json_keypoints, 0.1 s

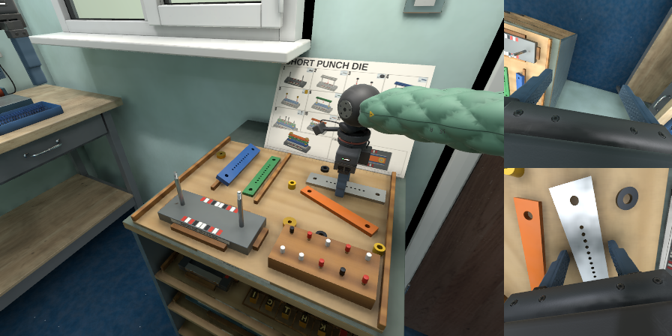R 871 -186 23, 0 0 -100, 100 -9 0, 64. L 589 404 324, 0 0 -100, 0 100 0, 110. Base. Camera 309 -170 431, 76 32 -56, 37 -93 -3
{"right": {"points": [870.9, -185.2, 143.1, 828.8, -181.6, 23.2, 912.4, -189.5, 23.0]}, "left": {"points": [589.5, 404.4, 444.3, 589.3, 469.3, 324.2, 589.3, 339.3, 324.4]}, "base": [0.0, 0.0, 0.000]}

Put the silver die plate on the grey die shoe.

{"right": {"points": [871.1, -185.7, 144.0, 842.4, -183.3, 24.1, 899.2, -188.6, 23.9]}, "left": {"points": [589.5, 404.8, 444.2, 589.3, 469.5, 324.1, 589.4, 339.5, 324.4]}}
